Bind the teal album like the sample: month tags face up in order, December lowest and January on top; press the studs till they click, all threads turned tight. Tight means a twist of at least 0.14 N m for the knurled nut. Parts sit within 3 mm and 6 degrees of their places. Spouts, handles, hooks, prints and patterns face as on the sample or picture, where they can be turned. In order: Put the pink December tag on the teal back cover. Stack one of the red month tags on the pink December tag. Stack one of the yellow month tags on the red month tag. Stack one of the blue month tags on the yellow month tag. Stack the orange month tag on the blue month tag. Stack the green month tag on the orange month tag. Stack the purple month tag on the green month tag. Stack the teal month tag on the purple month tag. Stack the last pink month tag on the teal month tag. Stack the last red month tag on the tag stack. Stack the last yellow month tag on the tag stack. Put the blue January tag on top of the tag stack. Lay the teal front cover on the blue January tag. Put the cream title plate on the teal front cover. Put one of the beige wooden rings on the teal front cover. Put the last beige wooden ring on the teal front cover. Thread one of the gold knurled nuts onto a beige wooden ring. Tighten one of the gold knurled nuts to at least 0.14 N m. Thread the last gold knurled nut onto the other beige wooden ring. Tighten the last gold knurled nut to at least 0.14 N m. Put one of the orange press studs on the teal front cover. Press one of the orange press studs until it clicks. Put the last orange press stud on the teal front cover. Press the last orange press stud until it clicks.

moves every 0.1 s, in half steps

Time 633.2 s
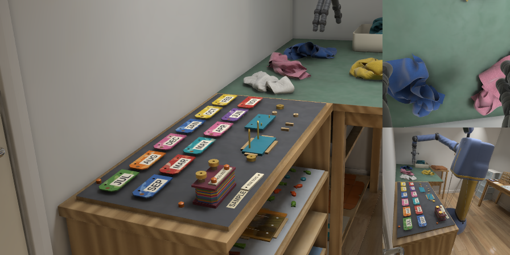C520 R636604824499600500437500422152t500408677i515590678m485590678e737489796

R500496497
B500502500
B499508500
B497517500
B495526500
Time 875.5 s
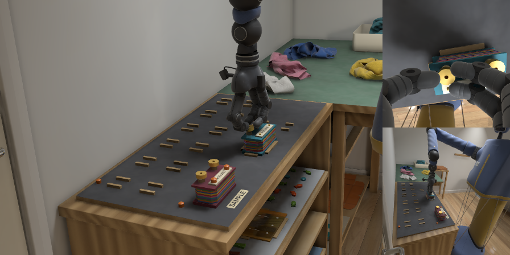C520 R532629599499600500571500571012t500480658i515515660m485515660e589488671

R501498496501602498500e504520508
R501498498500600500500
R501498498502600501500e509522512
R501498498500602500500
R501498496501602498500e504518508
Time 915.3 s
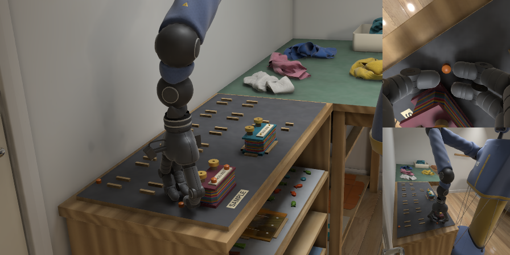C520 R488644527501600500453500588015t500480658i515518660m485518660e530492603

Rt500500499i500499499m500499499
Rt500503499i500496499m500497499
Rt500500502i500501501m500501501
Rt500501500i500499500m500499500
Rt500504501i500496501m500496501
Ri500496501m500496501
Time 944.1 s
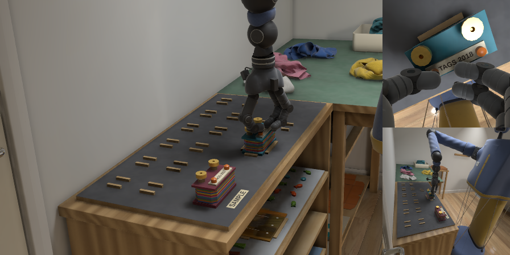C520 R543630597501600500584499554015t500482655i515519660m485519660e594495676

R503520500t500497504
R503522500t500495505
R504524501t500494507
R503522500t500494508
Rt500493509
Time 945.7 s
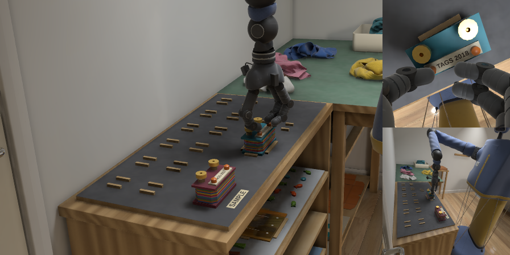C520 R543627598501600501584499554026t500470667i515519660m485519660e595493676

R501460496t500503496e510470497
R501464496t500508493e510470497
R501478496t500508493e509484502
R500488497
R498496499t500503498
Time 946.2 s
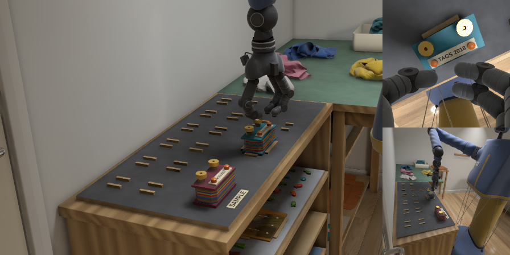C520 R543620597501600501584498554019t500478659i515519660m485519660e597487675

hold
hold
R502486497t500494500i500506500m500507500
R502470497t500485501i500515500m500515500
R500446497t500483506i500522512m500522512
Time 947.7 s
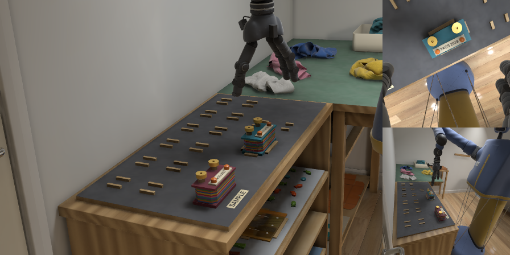C520 R543596597502600501584498554152t500409677i515590678m485591678e605470673

hold
hold
hold
hold
hold
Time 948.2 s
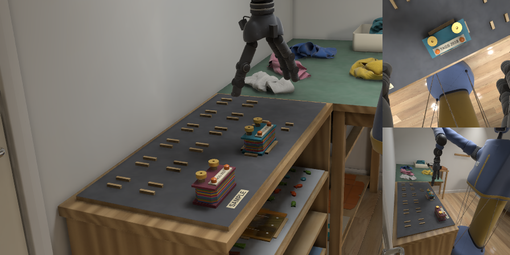C520 R543596597502600501584498554152t500408677i515591679m485591678e605470673

hold
hold
hold
hold
hold
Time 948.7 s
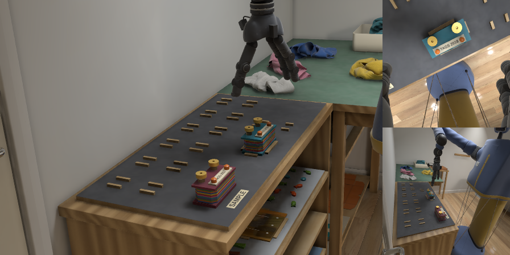C520 R543596597502600501584498554152t500408677i515591679m485591678e605470673

done
